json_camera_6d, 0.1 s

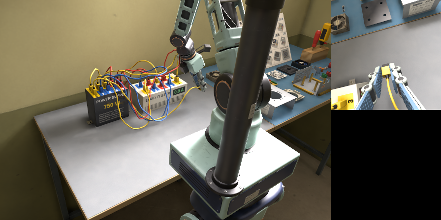R 156 -109 1258, 36 59 73, 57 48 -67, 20. Base. Camera 717, 4 -83 -55
{"arm": {"position": [0.156, -0.109, 1.258], "rotation": [0.741, -0.652, 0.163, 0.570, 0.482, -0.666], "gripper": 0.020}, "base": [0.000, 0.000, 0.000]}

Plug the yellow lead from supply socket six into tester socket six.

{"arm": {"position": [0.137, -0.139, 1.263], "rotation": [0.791, -0.545, 0.279, 0.568, 0.484, -0.665], "gripper": 0.000}, "base": [0.000, 0.000, 0.000]}
